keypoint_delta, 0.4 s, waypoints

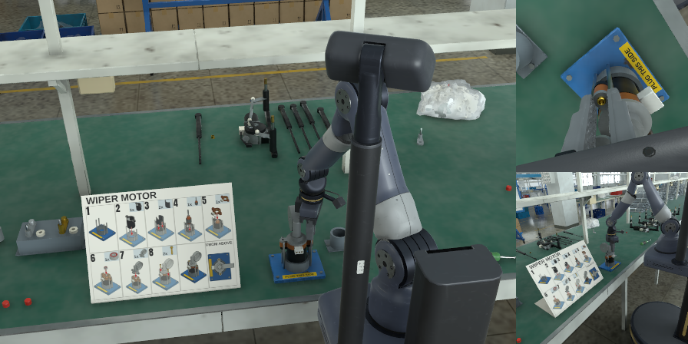R 128 1075 1398, 0 100 0, -26 0 -97, 15. Base. Camera 1200, -1 53 85, 100 2 0

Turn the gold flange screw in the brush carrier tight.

R499500500472500495532500507 B500500500
